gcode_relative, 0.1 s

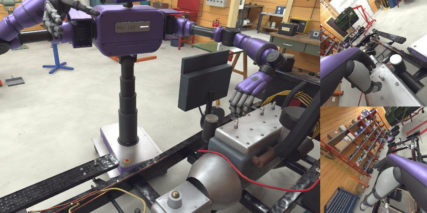R 624 -460 1492, 85 45 -27, 43 -89 -14, 168, tips 26 -19 216, 37 182 218, 7 183 219, -22 184 213, -49 181 180. L 910 372 995, 0 -3 -100, -1 100 -3, 75, tips 27 -32 218, 37 -132 219, 7 -132 219, -22 -134 213, -48 -137 191. Camera 1799 -675 1677, -77 43 -47, 47 88 5

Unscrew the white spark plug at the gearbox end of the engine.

T2 G91 G1 X-0.6 Y-0.7 Z-13.6 A0.5 B-0.2 C-1.3 S74.6
